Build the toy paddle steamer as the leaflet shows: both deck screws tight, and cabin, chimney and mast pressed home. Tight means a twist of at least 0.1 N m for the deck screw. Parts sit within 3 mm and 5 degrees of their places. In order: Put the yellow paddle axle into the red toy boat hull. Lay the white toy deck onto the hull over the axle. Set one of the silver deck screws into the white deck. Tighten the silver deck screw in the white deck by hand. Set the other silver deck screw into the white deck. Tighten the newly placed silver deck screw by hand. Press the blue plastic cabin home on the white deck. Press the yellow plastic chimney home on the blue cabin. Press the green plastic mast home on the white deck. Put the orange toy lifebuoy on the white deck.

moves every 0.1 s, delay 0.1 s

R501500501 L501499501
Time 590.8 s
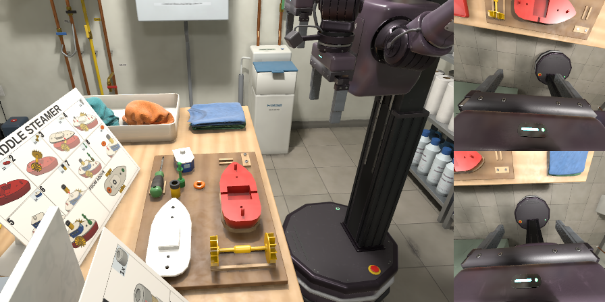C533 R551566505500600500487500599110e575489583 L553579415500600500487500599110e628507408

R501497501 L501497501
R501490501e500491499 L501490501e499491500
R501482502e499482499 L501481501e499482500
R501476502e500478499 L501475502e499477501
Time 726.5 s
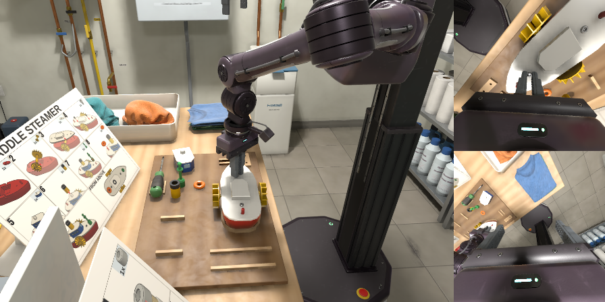C533 R507548524500600500547500588110e563476579 L508636434500600500423500436009e545531381

L503500499500551499500e500503499
L503500500500551499500
L502500500500552500500
L502500501500552500500
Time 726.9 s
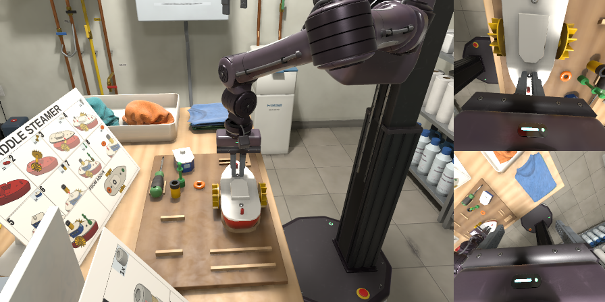C533 R507548524500600500547500588110e563476579 L508637433500600500400500508010e545531380

L502500501500540500500
L502500501500519500500
hold
hold
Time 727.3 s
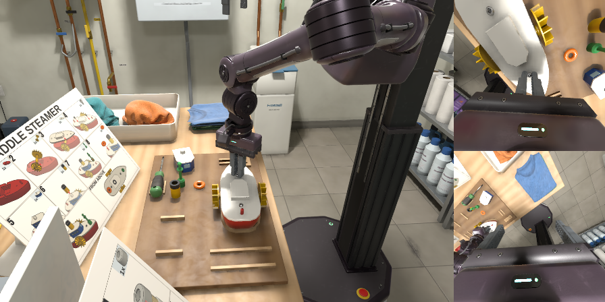C533 R507548524500600500547500588110e563476579 L508637433499600500414499552009e545529381

L502500500500500499540
L502500500500500499540
L502500500500500500540
L502499501500500500540
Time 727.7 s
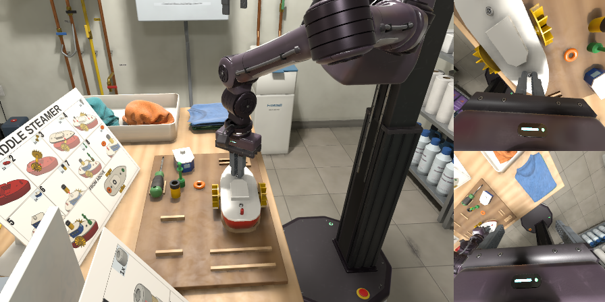C533 R507548524500600500547500588110e563476579 L508637433500600500414500552009e545529381

L502499501500500500540
L500499500500500500540
L500500500500500500540
L500500500500500500530
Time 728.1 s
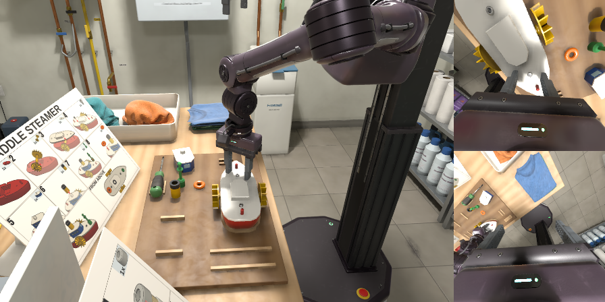C533 R507548524500600500547500588110e563476579 L508637433500600500415500552049e545529381

hold
hold
hold
hold
